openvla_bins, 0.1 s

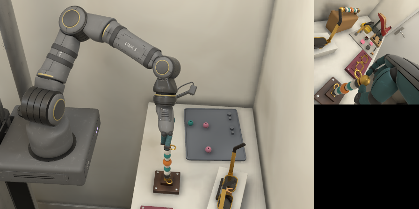R 29 111 1145, 0 76 65, -9 65 -76, 15, tips 14 20 90, 14 57 92, 6 37 54. Base. Camera 1824, 0 -76 -65

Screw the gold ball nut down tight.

128 128 128 128 97 102 51 128 128 128 128 128 128 128 128 129 128 128 128
